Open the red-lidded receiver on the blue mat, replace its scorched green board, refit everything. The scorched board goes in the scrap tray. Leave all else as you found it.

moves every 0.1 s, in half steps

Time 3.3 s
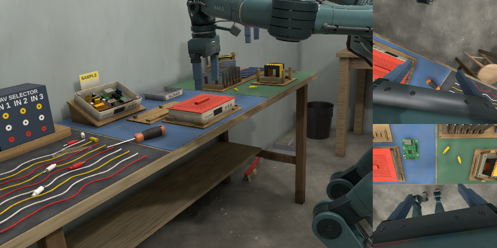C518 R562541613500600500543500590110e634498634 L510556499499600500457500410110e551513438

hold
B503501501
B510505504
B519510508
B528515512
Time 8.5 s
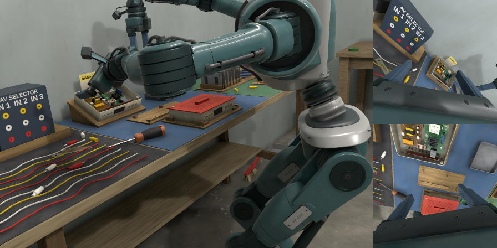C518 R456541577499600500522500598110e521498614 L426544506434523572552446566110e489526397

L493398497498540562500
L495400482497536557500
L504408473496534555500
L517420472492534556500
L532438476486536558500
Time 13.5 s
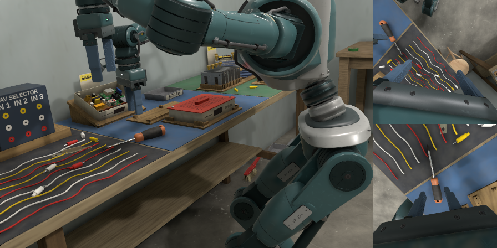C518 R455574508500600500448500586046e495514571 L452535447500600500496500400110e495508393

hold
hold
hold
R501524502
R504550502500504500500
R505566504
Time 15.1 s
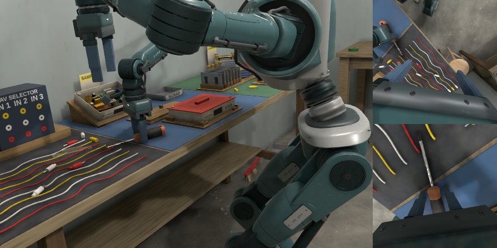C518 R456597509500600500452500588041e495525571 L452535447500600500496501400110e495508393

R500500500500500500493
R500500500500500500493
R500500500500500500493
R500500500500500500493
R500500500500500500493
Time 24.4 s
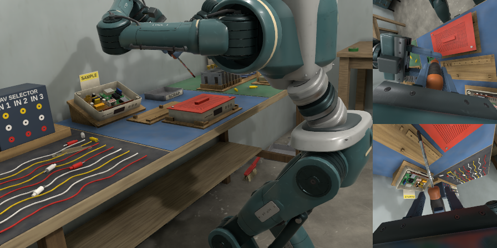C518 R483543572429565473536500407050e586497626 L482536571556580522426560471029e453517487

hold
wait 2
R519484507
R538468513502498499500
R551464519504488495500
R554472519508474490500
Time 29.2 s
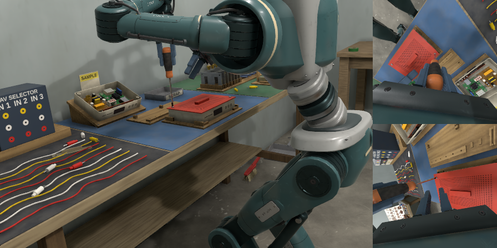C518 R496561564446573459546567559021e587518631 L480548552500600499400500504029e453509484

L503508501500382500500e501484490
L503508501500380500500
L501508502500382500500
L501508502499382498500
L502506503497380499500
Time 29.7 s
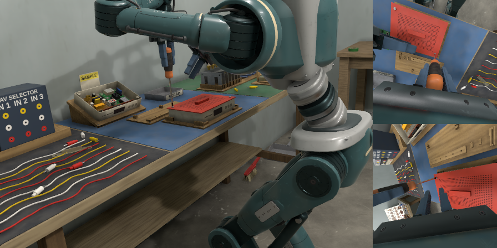C518 R496561564446573459546567559021e587518631 L481548552501600500443501418029e454505482

L502506503498380501500e504478495
L501506502500380500500
L501506502500380500500
L499506503500382500500
L499506503499382498500
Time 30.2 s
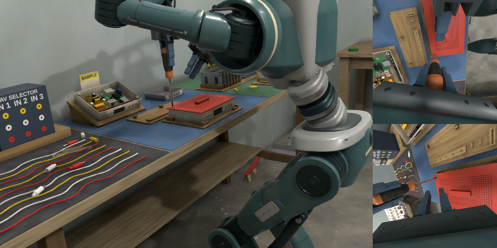C518 R496561564446573459546567559021e587518631 L481548552500600501559501419029e455500482

L499506503500380500500e508476497
L499506503500380500500
L499506503500382500500
L499506503500382500500
L498506501500380500500
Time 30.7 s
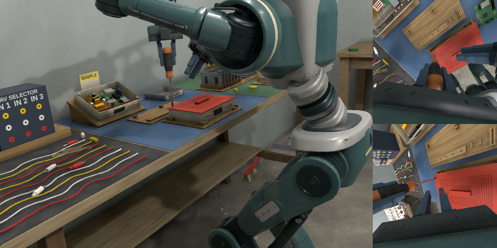C518 R496561564446573459546567559021e587518631 L480548553499600501598501518029e457494481

L498506501500380500500e511474498
L498506501500382500500
L498506501500382500500
L499506498500380500500
L499506498500380500500
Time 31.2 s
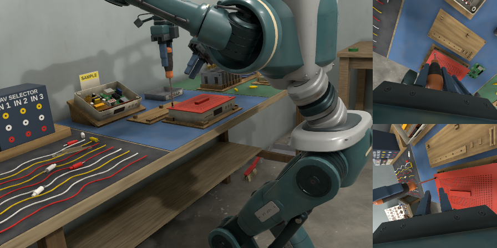C518 R496561564446573459546567559021e587518631 L480548552499600499526501596029e460488481

L500506500500382500500e516472499
Re499490498 L500506500498382501500
L502506499498380501500
L502506499501388502500
L502506499500430500500
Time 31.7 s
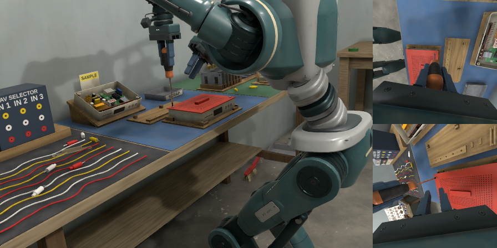C518 R496561563446573459546567559021e587517631 L480548552500600499430501571029e464480481

hold
L500506500500496500500
hold
L500504500500502500500
L498496501502518499500
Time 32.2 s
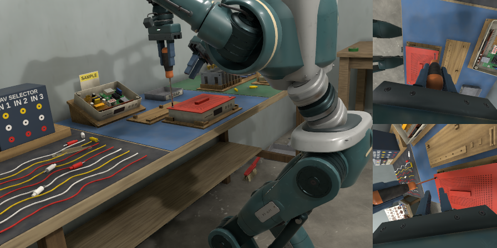C518 R496561564446573459546567559021e587517631 L480548552500600499428501570029e465479481

L498488501502542499500
L499488503502576499500
L499494503500604500500
L499500503502614499500e485522503
L501500504502616499500
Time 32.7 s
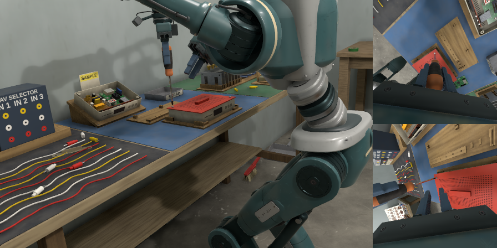C518 R496561564446573459546567559021e587517631 L480546552499600500505500600029e462484481

L502500503502618499500
L501500502502618499500
L501500502502616499500
L503500501502618499500e491522504
L503500501502618499500
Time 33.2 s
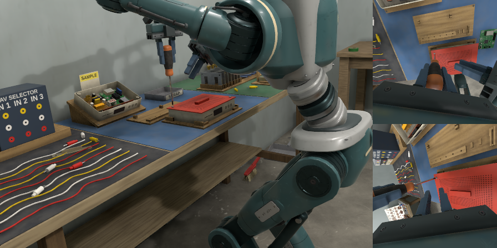C518 R496561564446573459546567559021e587516631 L480547553499600501592500539029e458492481

L503500501502618499500
L502500499502618499500
L502500499502618499500e494518502
L502500499502618499500
L502500499500616500500
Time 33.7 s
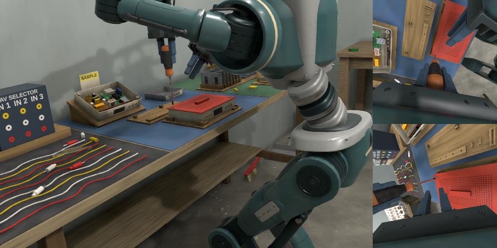C518 R496561564446573459546567559021e587516631 L481547553501600501575500434029e456498482

L502500499500616500500
L501500497502618499500e496516501
L501498497502618499500
L501498497502618499500
L499500498502618499500
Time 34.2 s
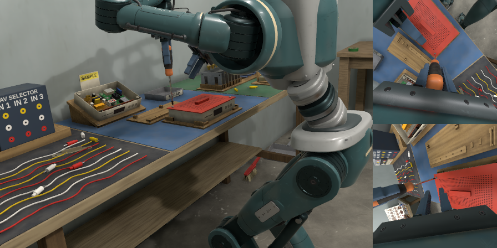C518 R496561564446573459546567559021e587517631 L481546552501600501473501404029e454503483

L499502498502612499500
L499510498500588500500e498512504
L499516498500550500500e498506501
L500512500500480500500
L501506502500416500500
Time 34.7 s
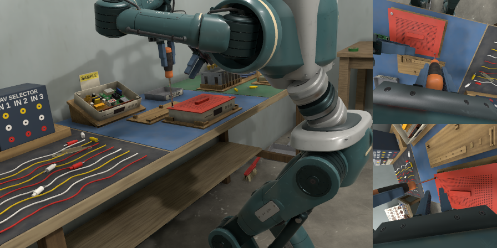C518 R496561564446573459546567559021e587516631 L481548552501600500443501418029e454506483

L502506503498388501500
L502506503498384501500
L501506502500382500500e504482495
L501506502500382500500
L499506503500382500500
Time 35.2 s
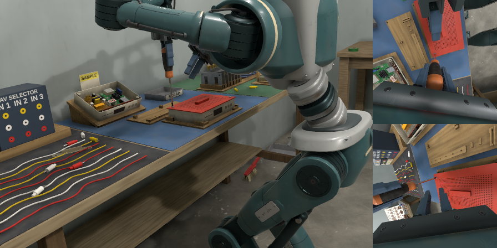C518 R496561564446573459546567559021e587516631 L481548552500600501546501411029e454502482

L499506503500382500500
L499506503500382500500e506480498
L499506503500382500500
L499506503500382500500
L498506501500382500500e508478497
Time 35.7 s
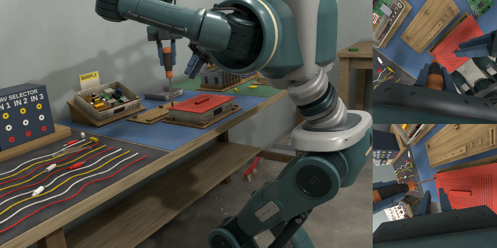C518 R496561564446573459546567559021e587516631 L480548553499600501600501500029e456497482

L498506501500382500500
L498506501500382500500
L498506501500382500500
L500506500500382500500e511476498
L499506498500382500500
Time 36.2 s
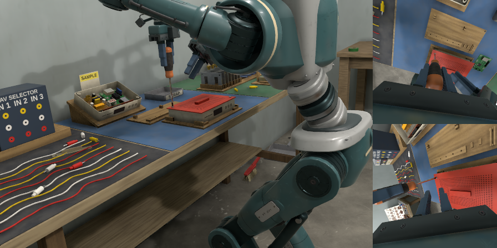C518 R496561564446573459546567559021e587516631 L480548553499600499545501589029e459490481

L499506498500382500500
L499506498500382500500
L502506499498382501500
L502506499498382501500e517470501
L502506499498390501500
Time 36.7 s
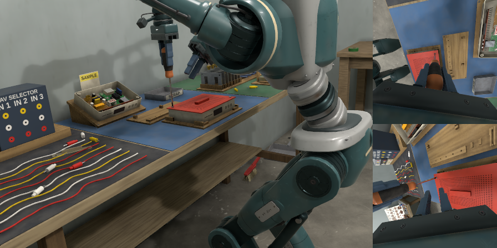C518 R496561564446573459546567559021e587516631 L480548552500600499442501581029e462483481

L502506499500430500500
L500506500500474500500
L500506500
hold
L500504500500500500500
L500496500502518499500
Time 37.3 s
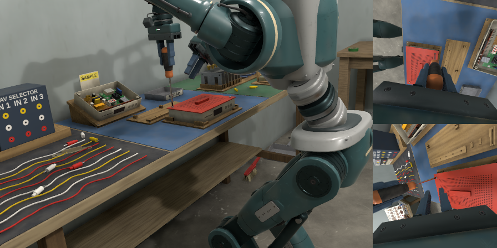C518 R496561564446573459546567559021e587516631 L480548552500600498427501568029e464481481

L500488500502540499500
L499488503502574499500
L499496503502602499500
L499500503502614499500
L501500502502618499500e489520502
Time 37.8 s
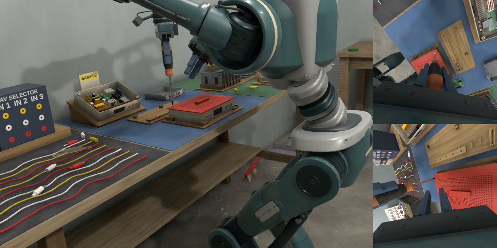C518 R496561564446573459546567559021e587516631 L480546552500600499494501600029e460486481

L501500502502618499500
L502500503502618499500
L501500502502618499500
L501498502502616499500
L503500501502616499500
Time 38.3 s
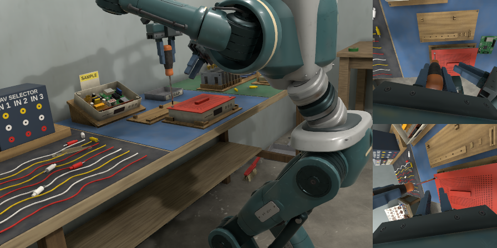C518 R496561564446573459546567559021e587516631 L480546553500600500587500549029e457493482

L503500501502618499500e494516502
L503500501502618499500
L503500501502618499500
L503500498502618499500
L502500496502618499500
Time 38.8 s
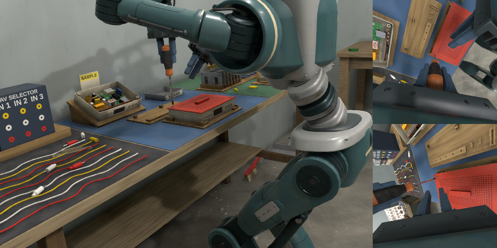C518 R496561564446573459546567559021e587516631 L481546553500600501588500452029e455499482

L501500497502618499500e496516501
L499500498502618499500
L499498498502618499500
L501500497500618500500
L499500498500618500500e497514502
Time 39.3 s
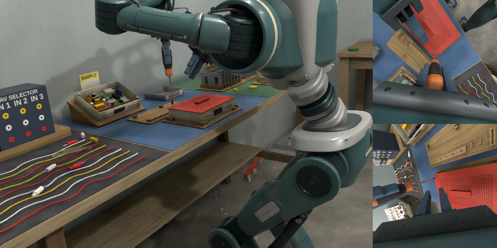C518 R496561564446573459546567559021e587517631 L481546552501600500484501401029e454505483

L499502498502612499500
L499508498502586499500
L500516500500550500500
L501512502498480501500
L501506502498416501500
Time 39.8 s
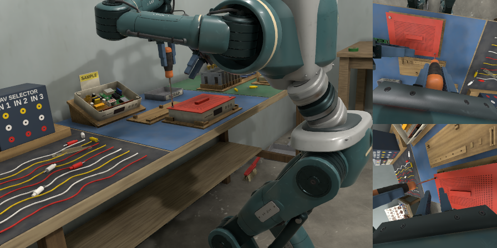C518 R496561564446573459546567559021e587516631 L481548552501600500435500424029e453507484

L501506502500390500500e502482492
L501506502500384500500
L501506502498382501500
L501506502498382501500
L499506503500382500500
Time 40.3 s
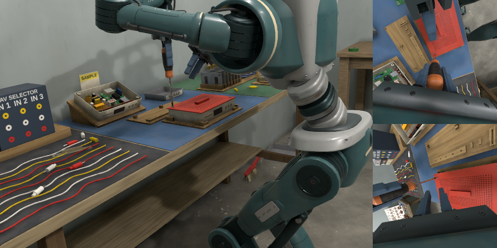C518 R496561564446573459546567559021e587516631 L481548553500600501536501407029e454503483

L499506503500382500500e505480497
L499506503500382500500
L499506503500382500500
L498506501500382500500
L498506501500382500500
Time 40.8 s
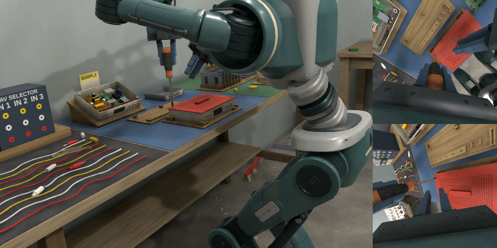C518 R496561564446573459546567559021e587516631 L480548553499600501599501489029e456498482

L498506501500380500500e508478497
L498506501500380500500
L500506500500382500500
L500506500500382500500
L500506500500382500500e511474498
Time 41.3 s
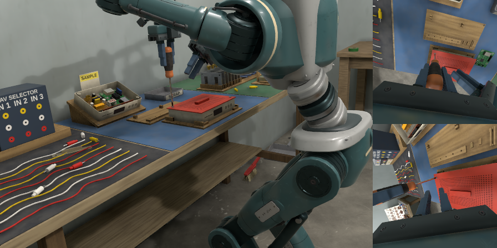C518 R496561564446573459546567559021e587517631 L480548553499600500554501584029e458492482

L500506500500382500500
L500506500500382500500
L499506498500382500500
L501506497500382500500
L502506499498390501500
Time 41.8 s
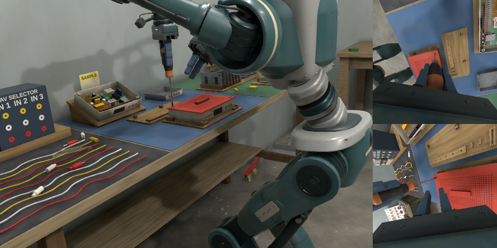C518 R496561564446573459546567559021e587516631 L480548552500600499450501587029e461486481

L502506499498430501500e512480499
L500506500500474500500
L500506500
hold
L500504500500502500500
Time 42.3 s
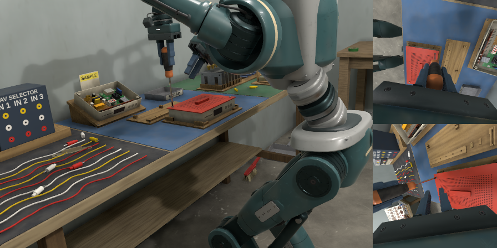C518 R496561564446573459546567559021e587516631 L480548552500600499427501568029e462483481

L500496500500518500500
L500488500502540499500
L501488502502572499500
L499496503502602499500
L499500503502616499500
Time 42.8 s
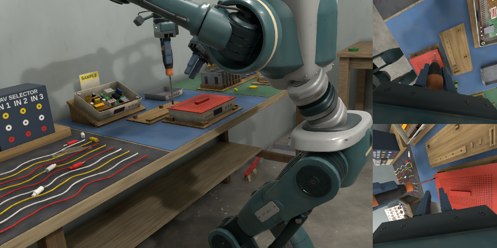C518 R496561564446573459546567559021e587516631 L480546552500600499483501598029e460486481

L499500503502618499500
L501500502503618501500e492518503
L501500502502616499500
L502498503502616499500
L501500502502618499500
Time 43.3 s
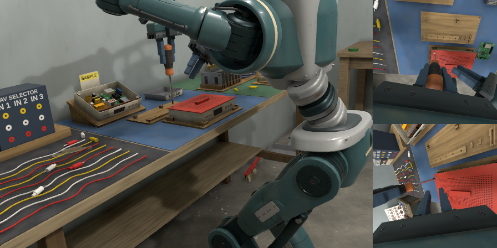C518 R496561564446573459546567559021e587516631 L480546553500600500581500559029e457493482

L503500501502618499500
L504500499502618499500e494518502
L503500501502618499500
L502500499502618499500
L502500499502618499500
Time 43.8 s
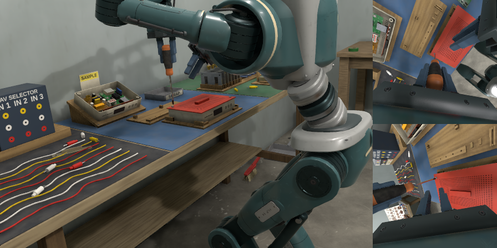C518 R496561564446573459546567559021e587517631 L481546553500600501588500452029e455499482

L501500497500618500500e495516503
L501500497502618499500
L502500499502618499500
L501500497502618499500
L501498497502618499500e498514504
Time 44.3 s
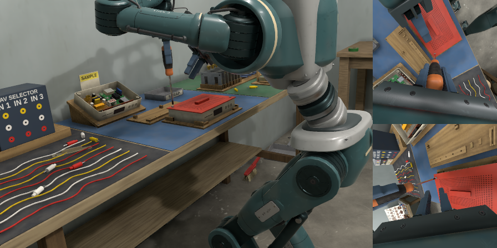C518 R496561564446573459546567559021e587516631 L481546552501600501506501400029e454505483

L499500498502618499500
L499502498500612500500
L499510498500586500500
L500516500500550500500
L500512500500480500500e499498496
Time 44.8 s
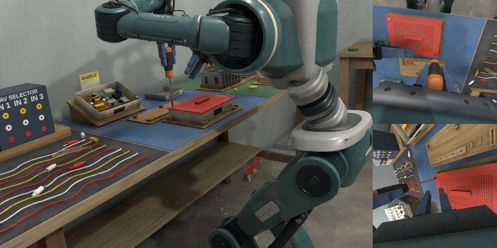C518 R496561564446573459546567559021e587516631 L481548552501600500428500430029e453509484

L501506502500416500500e501486494
L501506502498388501500
L501506502498384501500
L501506502500382500500
L501506502500382500500e504482495
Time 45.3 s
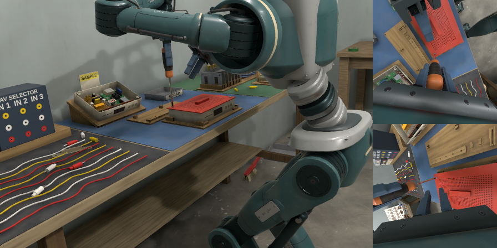C518 R496561564446573459546567559021e587516631 L481548552500600501525501403029e454505483

L499506503500382500500
L499506503499382498500
L499506503499382498500
L499506503500382500500
L499506503500382500500e505478497
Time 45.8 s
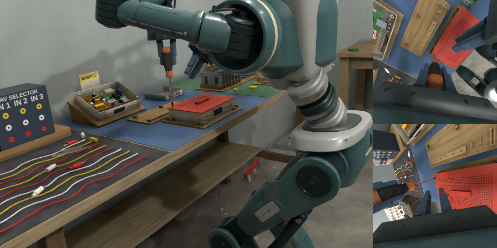C518 R496561564446573459546567559021e587517631 L481548553499600501595501468029e455500483

L498506501500382500500
L498506501500382500500
L498506501500382500500
L500506500500382500500
L500506500500382500500e509476496
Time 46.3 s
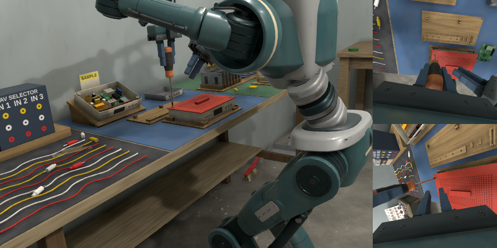C518 R496561564446573459546567559021e587516631 L480548553499600500564501577029e457495482

L500506500500382500500
L500506500500380500500
L499506498500382500500
L501506497500382500500
L502506499500382500500e512474497
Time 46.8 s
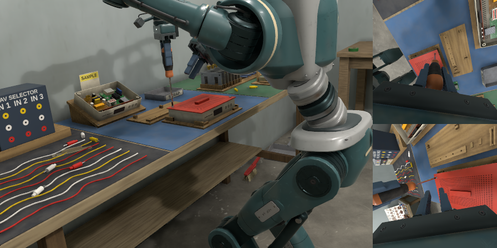C518 R496561564446573459546567559021e587516631 L480548552500600499460501592029e459489481

L502506499498390501500
L502506499500430500500
L500506500500474500500
hold
hold
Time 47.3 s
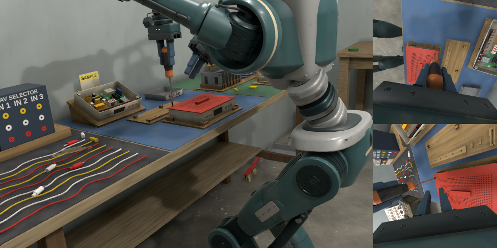C518 R496561564446573459546567559021e587516631 L480548552500600498427501568029e461485481

L500496500502516499500
L500488500502542499500
L501488502502574499500
L499494503502602499500
L499500503502614499500
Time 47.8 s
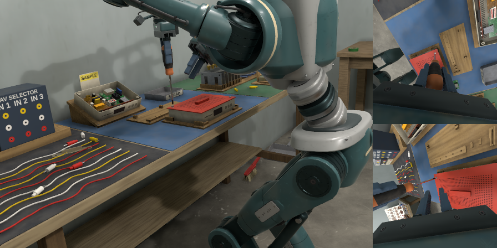C518 R496561564446573459546567559021e587516631 L480546552500600499483501598029e460488481

L499500503502618499500e491520504
L501500502502618499500
L501500502503618501500
L501500502502618499500
L501500502502618499500
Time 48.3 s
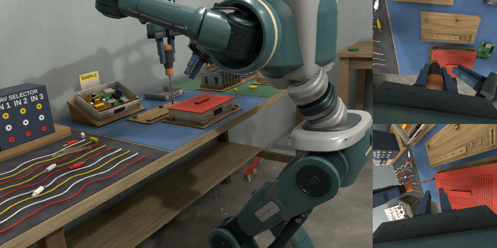C518 R496561564446573459546567559021e587516631 L480546553499600500581500558029e457495482

L504500502502618499500e495518503
L503500501502618499500
L503500501502618499500
L502500499502616499500
L503500498502616499500e496514501
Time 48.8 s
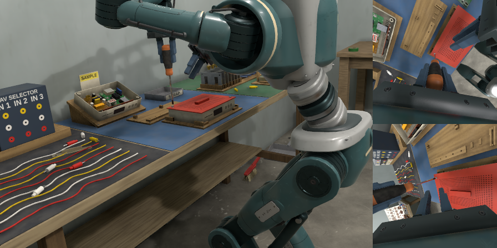C518 R496561564446573459546567559021e587516631 L481546553500600501593500463029e455501483

L503500498502618499500
L501498497500618500500
L499500498500618500500
L499500498502618499500
L501500497502618499500
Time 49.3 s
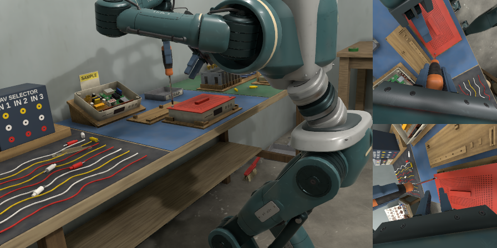C518 R496561564446573459546567559021e587516631 L481546552501600501495501400029e454506483

L499500498502618499500e498510501
L499502498502614499500
L499508498500588500500
L499516498500548500500
L501512502500480500500
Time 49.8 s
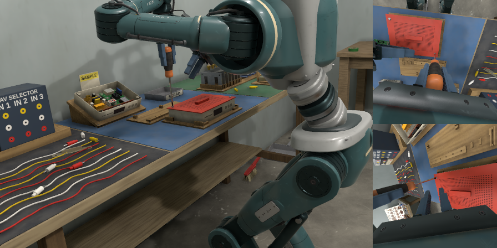C518 R496561564446573459546567559021e587517631 L481548552501600500430501428029e453509484

L501506502498416501500
L501506502498388501500
L501506502500384500500
L501506502500382500500e502484496
L499506503498382501500
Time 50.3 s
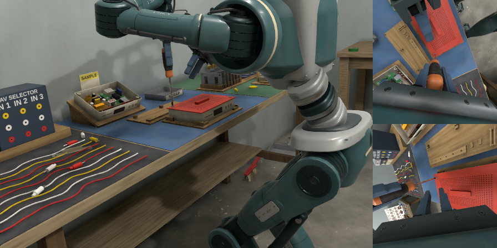C518 R496561564446573459546567559021e587516631 L481548552500600501525501403029e454506483

L499506503498382501500
L499506503500382500500e504480495
L499506503500382500500
L498506501500382500500
L498506501500382500500
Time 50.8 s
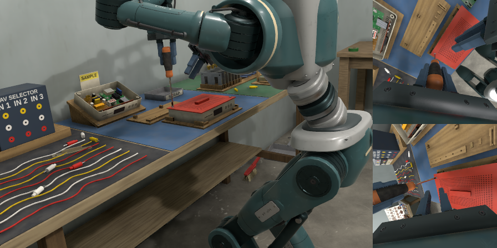C518 R496561564446573459546567559021e587516631 L481548553499600501598501478029e455501483

L498506501500382500500
L498506501500382500500
L498506501500382500500e508476497
L500506500500382500500
L500506500500382500500
